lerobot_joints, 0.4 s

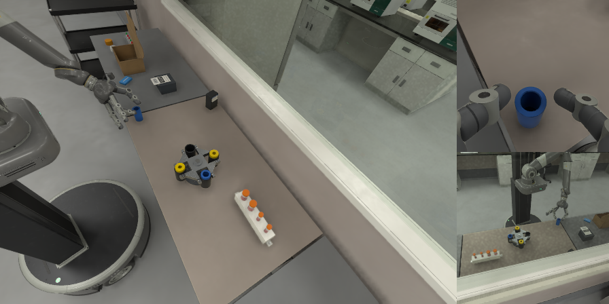R joints -84 54 -40 129 -63 29 -124, 486 122 88, 57 -56 -60, -70 -71 0, 47, tips 0 -37 176, 30 125 157, 0 34 178, -30 124 157. Torso joints 676. Camera 226 -703 788, 48 38 -79, 72 -69 11
{"j1.pos": -84.4, "j2.pos": 54.2, "j3.pos": -40.4, "j4.pos": 129.1, "j5.pos": -62.7, "j6.pos": 29.3, "j7.pos": -123.8, "grip.pos": 31, "thumb_x.pos": 0.0, "thumb_y.pos": -36.7, "thumb_z.pos": 175.6, "index_x.pos": 30.3, "index_y.pos": 124.5, "index_z.pos": 156.8, "middle_x.pos": 0.0, "middle_y.pos": 33.9, "middle_z.pos": 177.9, "ring_x.pos": -30.3, "ring_y.pos": 124.5, "ring_z.pos": 156.8, "t1.pos": 676.3}

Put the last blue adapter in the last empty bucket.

{"j1.pos": -84.0, "j2.pos": 56.7, "j3.pos": -39.6, "j4.pos": 128.0, "j5.pos": -62.4, "j6.pos": 28.3, "j7.pos": -122.0, "grip.pos": 24, "thumb_x.pos": 0.0, "thumb_y.pos": -31.3, "thumb_z.pos": 175.6, "index_x.pos": 30.3, "index_y.pos": 125.6, "index_z.pos": 156.8, "middle_x.pos": 0.0, "middle_y.pos": 28.9, "middle_z.pos": 177.9, "ring_x.pos": -30.3, "ring_y.pos": 125.1, "ring_z.pos": 157.0, "t1.pos": 676.9}
